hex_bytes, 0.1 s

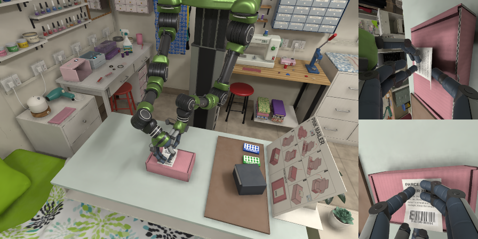R -50 763 635, 19 96 -19, -93 24 29, 8, tips 0 -14 145, 12 12 146, -12 10 144. L -30 738 689, -40 58 -71, 28 82 50, 45, tips 0 32 146, 12 -30 147, -12 -30 147. Base. Camera 1156, 1 63 78, 100 -2 0

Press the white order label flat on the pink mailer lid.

800800800800800800E4980080080080080D80180080D8008008157E5800800800A7C8007EF7FD800800800800800800800800800
